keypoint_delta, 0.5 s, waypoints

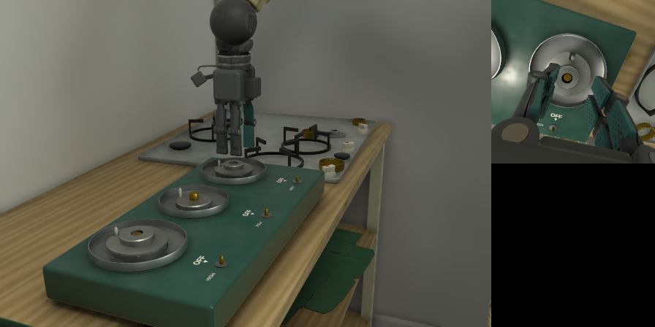R -24 290 993, 0 100 0, 41 0 91, 48. Camera 417, 0 32 95, 100 1 0

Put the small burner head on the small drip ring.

R539482570487500514516501483
